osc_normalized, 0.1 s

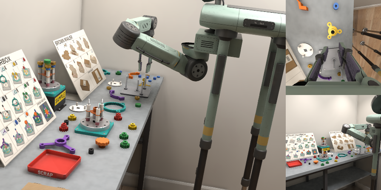R 493 -187 107, 0 1 -100, -100 6 0, 31. Base. Camera 110 1742 600, 18 -93 -31, -97 -22 10

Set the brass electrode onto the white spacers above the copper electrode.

[-0.003, -0.081, -0.075, 0.003, -0.012, -0.017, 0.48, 0.000, 0.000, 0.000]
